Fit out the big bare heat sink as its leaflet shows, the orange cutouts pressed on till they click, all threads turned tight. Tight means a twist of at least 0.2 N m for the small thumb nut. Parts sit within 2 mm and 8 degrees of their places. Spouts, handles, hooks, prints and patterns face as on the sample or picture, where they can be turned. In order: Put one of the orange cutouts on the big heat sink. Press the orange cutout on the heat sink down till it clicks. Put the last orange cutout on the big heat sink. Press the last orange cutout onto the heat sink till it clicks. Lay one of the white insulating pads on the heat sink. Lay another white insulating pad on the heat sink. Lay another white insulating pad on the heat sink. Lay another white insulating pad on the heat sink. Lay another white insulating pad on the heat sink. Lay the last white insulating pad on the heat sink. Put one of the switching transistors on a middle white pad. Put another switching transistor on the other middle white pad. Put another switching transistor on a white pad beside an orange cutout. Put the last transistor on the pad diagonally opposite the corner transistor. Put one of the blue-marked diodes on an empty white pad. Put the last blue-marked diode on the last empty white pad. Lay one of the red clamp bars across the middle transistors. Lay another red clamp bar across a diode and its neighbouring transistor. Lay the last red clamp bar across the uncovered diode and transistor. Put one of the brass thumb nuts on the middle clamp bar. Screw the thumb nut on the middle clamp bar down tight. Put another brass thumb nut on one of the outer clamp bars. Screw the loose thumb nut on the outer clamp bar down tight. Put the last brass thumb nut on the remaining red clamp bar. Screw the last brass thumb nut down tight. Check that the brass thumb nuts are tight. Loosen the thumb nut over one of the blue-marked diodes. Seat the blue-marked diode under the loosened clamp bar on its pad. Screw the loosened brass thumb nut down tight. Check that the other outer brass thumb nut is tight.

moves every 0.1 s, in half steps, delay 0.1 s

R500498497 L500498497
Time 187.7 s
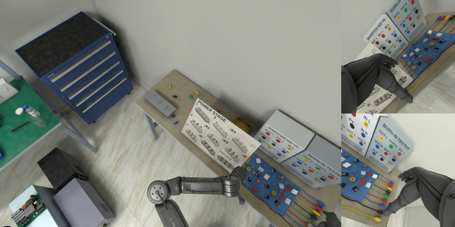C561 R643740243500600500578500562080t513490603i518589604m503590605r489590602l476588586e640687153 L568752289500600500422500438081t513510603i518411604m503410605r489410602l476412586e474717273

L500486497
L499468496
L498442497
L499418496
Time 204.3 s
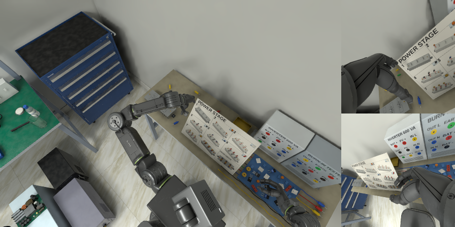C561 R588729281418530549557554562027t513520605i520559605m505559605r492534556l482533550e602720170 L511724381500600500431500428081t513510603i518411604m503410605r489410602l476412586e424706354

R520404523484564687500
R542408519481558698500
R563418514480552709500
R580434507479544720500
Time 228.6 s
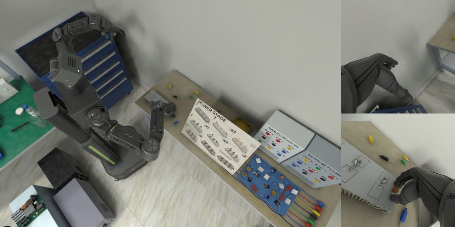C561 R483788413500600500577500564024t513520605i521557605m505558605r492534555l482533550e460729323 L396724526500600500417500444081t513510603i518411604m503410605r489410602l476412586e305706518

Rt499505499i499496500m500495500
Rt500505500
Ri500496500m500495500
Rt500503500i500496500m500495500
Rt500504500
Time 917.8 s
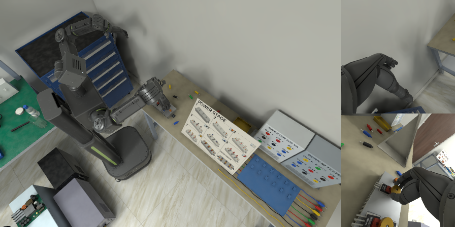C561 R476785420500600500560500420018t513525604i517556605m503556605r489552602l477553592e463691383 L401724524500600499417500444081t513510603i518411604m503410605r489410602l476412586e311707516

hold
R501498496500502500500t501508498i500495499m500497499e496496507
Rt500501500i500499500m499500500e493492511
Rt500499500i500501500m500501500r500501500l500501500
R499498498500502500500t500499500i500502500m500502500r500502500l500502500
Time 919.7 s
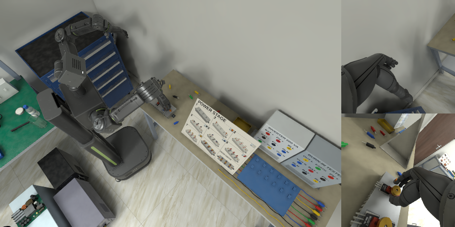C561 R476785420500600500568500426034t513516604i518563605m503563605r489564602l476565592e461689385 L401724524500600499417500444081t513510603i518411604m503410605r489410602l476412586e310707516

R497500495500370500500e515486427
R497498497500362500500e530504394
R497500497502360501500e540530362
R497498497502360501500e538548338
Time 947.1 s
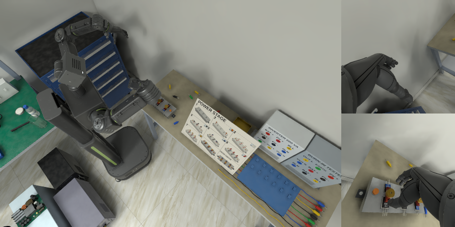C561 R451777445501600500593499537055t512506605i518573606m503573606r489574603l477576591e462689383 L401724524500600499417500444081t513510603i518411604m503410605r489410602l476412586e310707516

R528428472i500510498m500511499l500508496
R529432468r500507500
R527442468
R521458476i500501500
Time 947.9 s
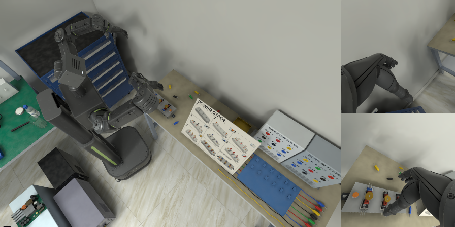C561 R458759438500600500593500537080t512490603i518590604m503589605r490590602l477588586e461681366 L401724524500600499417500444081t513510603i518411604m503410605r489410602l476412586e310707516

hold
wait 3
Ri499500500m500491500r500497500
Ri497500500m500471494r499479499l501490505
Ri496500500m501454476r501451483l504464503
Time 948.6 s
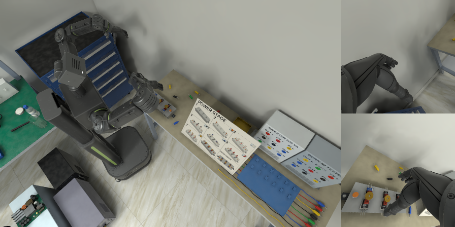C561 R458759438500600500593500537080t512490603i518589604m503587605r490590602l477588586e461681366 L401724524500600499417500444081t513510603i518411604m503410605r489410602l476412586e310707516

Ri496500500m502460464r502450462l506447484
Rm502478468r502469457l504459462
Rr501492471l501482464
Rl500498481
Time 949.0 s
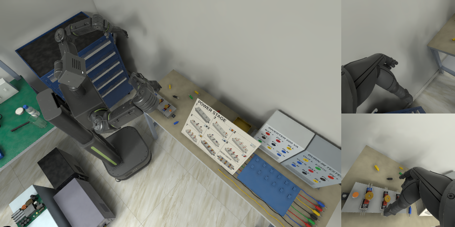C561 R458759438500600500593500537061t512490603i513589604m505538571r491534568l482534571e461681366 L401724524500600499417500444081t513510603i518411604m503410605r489410602l476412586e310707516

Rm500500496l500501493
Rt500501501i500499501r500500499
R499506502500484500500t501509500i500494501r500500499
R498516508500458500500t501513495i500489495e511516480
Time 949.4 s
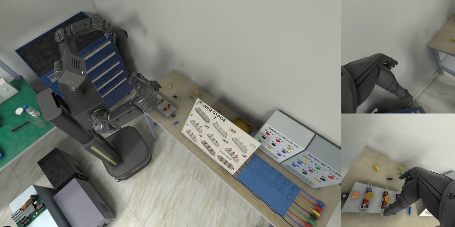C561 R458759438500600500593500537060t512490603i513588604m505537563r492534556l482533551e461681366 L401724524500600499417500444081t513510603i518411604m503410605r489410602l476412586e310707516

R499528512499434502500t500515489i500487490e519526468
R498534514500422500500t500512488i500488487e522532462
R496534515502418501500t500511491i500490491e530552458
R496534515502416501500t501511496i501490496e531560459
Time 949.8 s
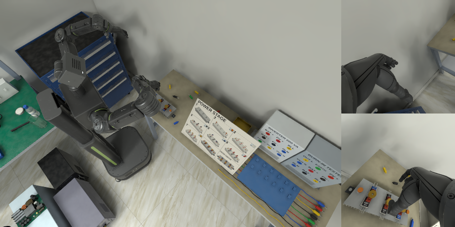C561 R457762440500600499581500559036t513506597i513573598m505537563r492534556l482533550e464684362 L401724524500600499417500444081t513510603i518411604m503410605r489410602l476412586e311707516

R497534518502416501500t500503500i500499500m500500499e533568461
R500534516502416501500t500509498i501490497m500500498r500500498l501500498e525558474
R498536516502416501500t500502500i500496500m500499500r500499500l501500500e521554485
R498536516502416501500m500500501r500500501e517550496
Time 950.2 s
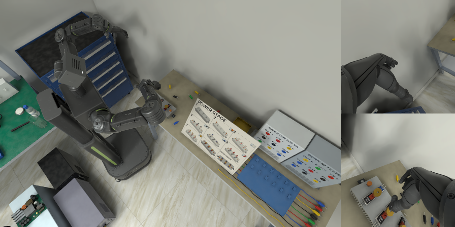C561 R457768443500600499544501590023t513515591i513564592m505537562r492534555l482533550e469694356 L401724524500600499417500444081t513510603i518411604m503410605r489410602l476412586e310707516

R497536518502416501500t500498500i500500501m500500501r500500501e520560503
R499534520502418501500t500506498i501492497m500500498r500501499l500500499e520568509
R497534518502418501500t500501500i500501500m500500499r500500499l500500499e520582518
R498534516502416501500m500500501r500500501l500501500e518586519
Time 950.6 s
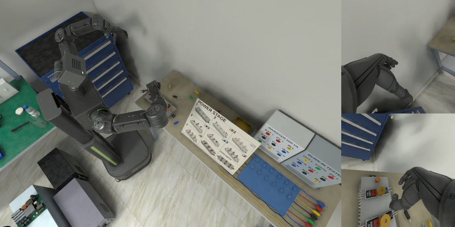C561 R457776447500600499490501600015t513519590i514557591m505537562r492534555l482533550e472703356 L401724524500600500417500444081t513510603i518411604m503410605r489410602l476412586e310707516

R497536512502414501500m500500501r500500501l500500501e514588526
R497538510502414501500e508584539
R496542507502430501500e503570542
R497544505502454501500e502550533
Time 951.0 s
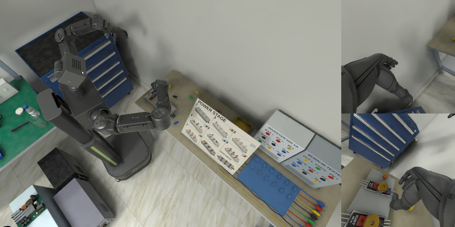C561 R457782449500600499445501583016t513519591i514560592m505537562r492534556l482533550e474717361 L401724524500600500417500444081t513510603i518411604m503410605r489410602l476412586e310707516

R498538501
hold
R499508498
hold
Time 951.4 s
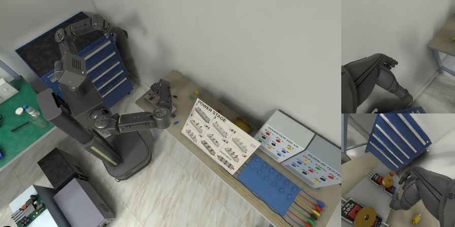C561 R456788450500600500429500570017t514519591i514560592m505537562r492534556l482533550e474724365 L401724524500600499417500444081t513510603i518411604m503410605r489410602l476412586e310707516

hold
R499506498
R499512498
R499516498
R499514498
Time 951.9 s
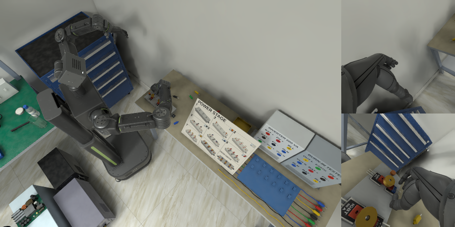C561 R456790450500600500429500570017t514519591i514560592m505537562r492534556l482533550e474725365 L401724524500600499417500444081t513510603i518411604m503410605r489410602l476412586e310707516

R499512498
hold
R501504498
hold
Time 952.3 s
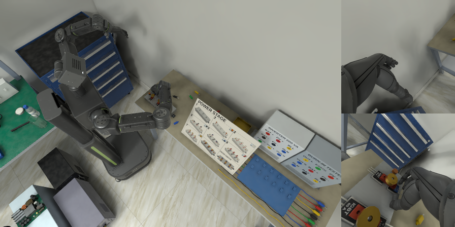C561 R456792450500600500429500570017t514519591i514560592m505537562r492534556l482533550e474726365 L401724524500600499417500444081t513510603i518411604m503410605r489410602l476412586e310707516

Rt501505500i501495500
hold
Ri501495500
Ri500497500
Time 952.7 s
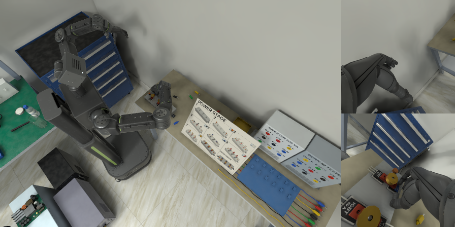C561 R456792451500600500429500570013t514521591i514558592m505537562r492534556l482533550e474726365 L401724524500600499417500444081t513510603i518411604m503410605r489410602l476412586e310707516

Rt500501500
Rt500497499
Rt500500498i501496498m500500499r500500499l500500499
Rt500504498i501493497m500500497r500500497l501500498
Rt500506498i501493497
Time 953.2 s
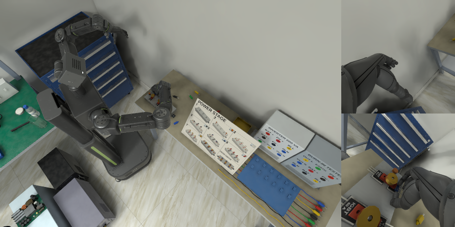C561 R456792451500600500429500570010t514523590i515554592m505536562r492534556l482533550e474726366 L401724524500600499417500444081t513510603i518411604m503410605r489410602l476412586e310707516

Rt500505499i501492497m500500497r500500497l501500498
Rt501502499i501496498m500500499r500500499l500500499
Rt500499500i501500500m500500502r500500502l499500501
Rt500498500i500501500r500500502
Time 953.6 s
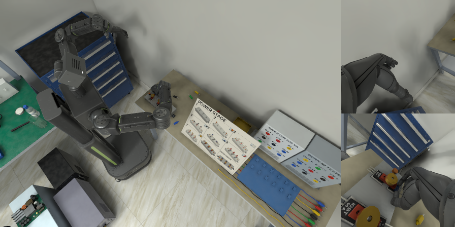C561 R456792451500600500429500570007t514525589i515554591m505537559r492534553l482533548e474726366 L401724524500600499417500444081t513510603i518411604m503410605r489410602l476412586e310707516

Rt500497500i500502500
Rt499497500i499502499
Rt500499500i500502499
hold
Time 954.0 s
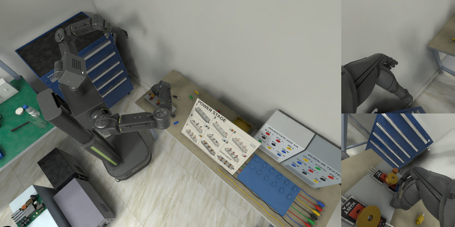C561 R456792450500600500429500571012t514522589i515556591m505537561r492534554l482533549e474726365 L401724524500600499417500444081t513510603i518411604m503410605r489410602l476412586e310707516

Rt500500501i500502501
R499496498t500499501i499502501m500500501r500500501l501500501
R499490498
R499480498
R499470498t500499500
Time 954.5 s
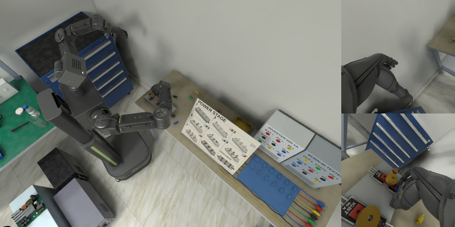C561 R456792450500600500429500571014t514521590i514558592m505536562r492534555l482533550e474726365 L401724524500600499417500444081t513510603i518411604m503410605r489410602l476412586e310707516

R499458498
R499448498
R501444498
R499446498e499470496
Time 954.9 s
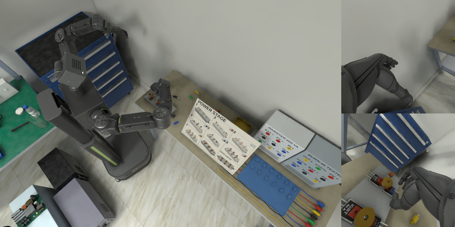C561 R456786451500600500429500570015t514520590i514558592m505537562r492534555l482533550e474723364 L401724524500600499417500444081t513510603i518411604m503410605r489410602l476412586e310707516

R499458498
hold
hold
hold
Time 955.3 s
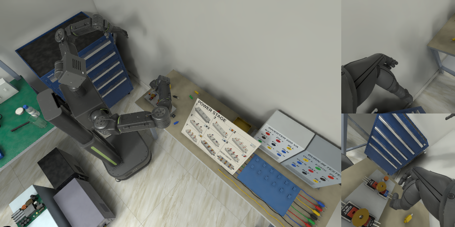C561 R456778451500600500429500571015t514520590i514558592m505537562r492534555l482533550e474719364 L401724524500600499417500444081t513510603i518411604m503410605r489410602l476412586e311707516

hold
Rt500499501i500501501m500500501
Rt500495507i500507508m499501510r500499504l500500501
Rt500484513i501519513m499508527r499501521l501497511
Rt501476512i502524511m498532539r497523542l499508531
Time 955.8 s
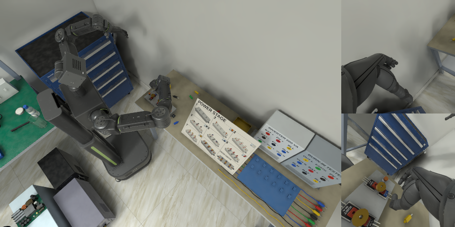C561 R456778451500600500429500571020t514517595i514564597m505536569r492533558l482532551e474719364 L401724524500600499417500444081t513510603i518411604m503410605r489410602l476412586e311707516

Rt499476505i504519504m499550531r497549541l495535539
Ri502509500m499544515r499549524l493553524
Ri502504499m500524502l495543505
Rt499497500m500508499r501514498l499521495
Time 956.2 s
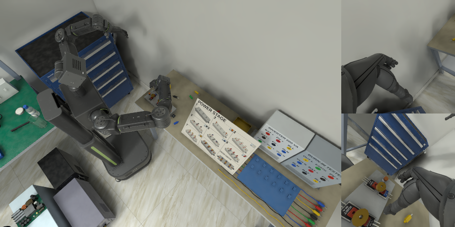C561 R456778451500600500429500571078t514492603i517585605m503581606r489574604l478563593e474719364 L401724524500600499417500444081t513510603i518411604m503410605r489410602l476412586e311707516

Rr500508498l500509495
R501498498500502500500t500507502i500497501m500498500r500501499l500498501
R499498496500522500500t500515501i500491501m500492500r500493500l500493503
R496498493500548500500t500515501i500488501m500488500r500488500l500489503
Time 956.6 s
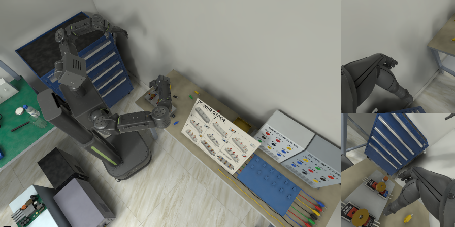C561 R456778451500600500430500571080t513493604i518587605m503588605r490587602l477582589e474719364 L401724524500600499417500444081t513510603i518411604m503410605r489410602l476412586e311707516

R492498492500570500500t500511500i500489500m500488500r500488500l500489502
R492500490500578500500t500510500i500491500m500488500r500488500e491430477
R492500490502580501500t500511500i500490500m500488500r500488500l500495500e486416490
R490500489500580500500t500505500i500490500m500489500r500490500l500495500e488436497
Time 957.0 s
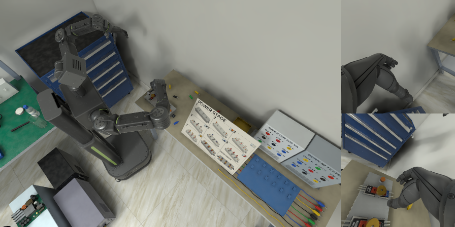C561 R455778449500600499462501592050t513509605i518572606m503572605r490571602l477570592e474712359 L401724524500600500417500444081t513510603i518411604m503410605r489410602l476412586e311707516

R488498491500580500500t500504500i500497500m500495500r500495500e494472498
R490498491500580500500t500499500i500499500m500499500r500497500e501500498
R494498492502582501500t500505499i500497499m500499499e503516505
R496498493502582499500t500501500i500497500m500498500e505520514
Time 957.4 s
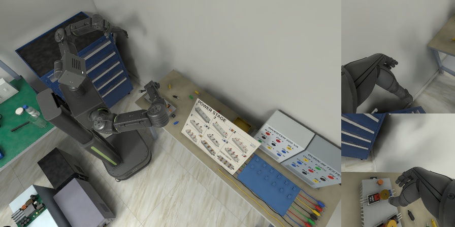C561 R454778448500600499507501600039t513514605i518566606m503565605r490564602l477565592e472705359 L401724524500600499417500444081t513510603i518411604m503410605r489410602l476412586e310707516

R495498495502582499500t500502500i500498500m500499500
R493498494502582499500t500507499i500496499m500498500
R491498494502580501500t500501500i500499500m500499500e497500553
R492498492500580500500t500499500e492488564
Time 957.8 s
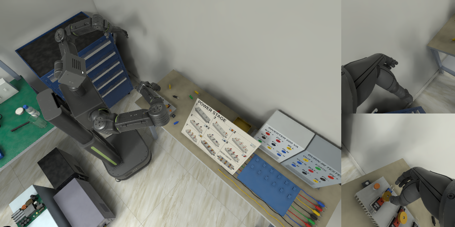C561 R453778447500600500552500585030t513519604i518561605m503563605r490563602l477565592e473708362 L401724524500600499417500444081t513510603i518411604m503410605r489410602l476412586e310707516

R492498492500580500500e479464579
R492500492498580499500e469446589
R492500492498580499500e457430594
R492500490498582499500e444424597
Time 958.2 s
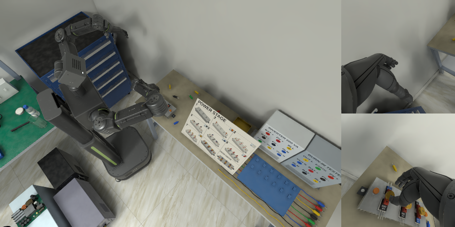C561 R452778446499600500585500552033t513517604i518562606m503562605r490563602l477565592e471704374 L401724524500600500417500444081t513510603i518411604m503410605r489410602l476412586e310707516

R494500490498582499500e437428593
R494502490501578498500e432434586
R496500493501558498500e447456563
hold
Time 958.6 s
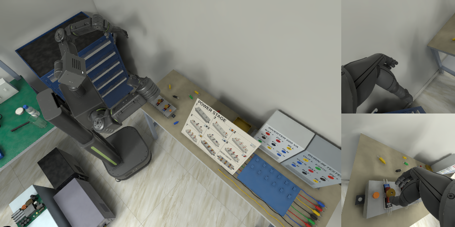C561 R451779445500600500599500514033t513517604i518562606m503562605r490563602l477565592e461692389 L401724524500600499417500444081t513510603i518411604m503410605r489410602l476412586e311707516

hold
hold
hold
R501510498
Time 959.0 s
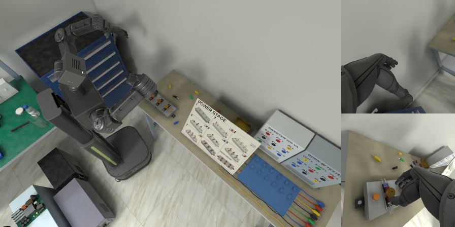C561 R451779445500600500600500500033t513517604i518562606m503562605r490563602l477565592e457689393 L401724524500600500417500444081t513510603i518411604m503410605r489410602l476412586e311707516

R501520498
R501528498
R499530498499500502500
R499526496
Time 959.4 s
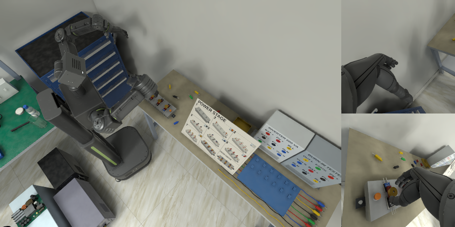C561 R451781445500600500600500500033t513517604i518562606m503562605r490563602l477565592e458691394 L401724524500600499417500444081t513510603i518411604m503410605r489410602l476412586e311707516

R499518496
hold
hold
R501500498
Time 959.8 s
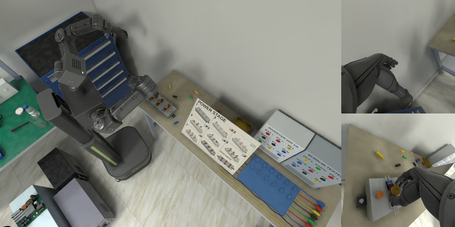C561 R451785445499600500600501500033t513517604i518562606m503562605r490563602l477565592e458693396 L401724524500600499417500444081t513510603i518411604m503410605r489410602l476412586e311707516

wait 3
R499498498501502498500t500502500i500496500m500498500r500497500l500497500
R499498498501504498500t500508500i500494500m500492500r500491500l500491500
R499498498501502498500t500510500i500494500m500490500r500492500l500489500
Rt500504500i500494500m500495500l500495500
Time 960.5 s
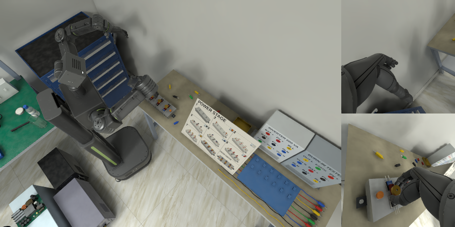C561 R451785445500600500600500499024t513521604i518558606m503558605r490557602l477559592e458693396 L401724524500600499417500444081t513510603i518411604m503410605r489410602l476412586e311707516

R499498498500498500500t500499500i500498500m500500499r500495500l500495500
R499500498500496500500t501513496i500492497m500497498
R499500498500482500500t503526490i499486495m500493497e500492494
R499500498500464500500
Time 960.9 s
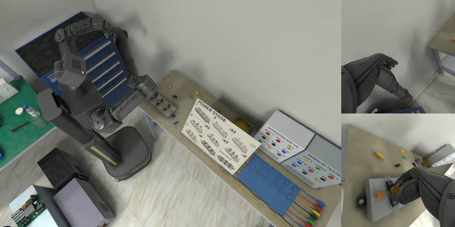C561 R451785445500600500600500500019t513524604i518555605m503556605r490551602l476553592e458693396 L401724524500600499417500444081t513510603i518411604m503410605r489410602l476412586e311707516

R499498496500452500500m500492498r500499500l500499500
R499498496500448500500i500486496
R499498496500446500500t500522492m501493498e526506457
R501498498500446500500t499524490i500484494m501493497
